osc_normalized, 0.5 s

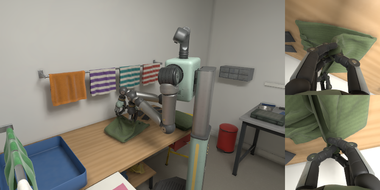R 590 18 921, 23 -3 -97, 48 87 9, 0, tips 0 2 140, 23 -3 142, 0 16 149, -23 -7 140. L 427 66 921, 12 -23 -96, 7 97 -22, 0, tips 0 3 140, 23 3 141, 0 -14 146, -23 -6 144. Base. Camera -245 1193 1550, 44 -85 -30, -89 -46 1

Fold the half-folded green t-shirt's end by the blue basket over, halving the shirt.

[0.030, 0.113, 0.000, 0.000, 0.003, 0.020, 1.00, 0.000, 0.000, 0.000, 0.000, 0.000, 0.000, 0.000, 0.000, 0.000, 0.000, 0.000, 0.000, 0.027, 0.100, 0.004, 0.009, -0.003, 0.022, 1.00, 0.000, 0.000, 0.000, 0.000, 0.000, 0.000, 0.000, 0.000, 0.000, 0.000, 0.000, 0.000, -0.036, -0.064, -0.027]
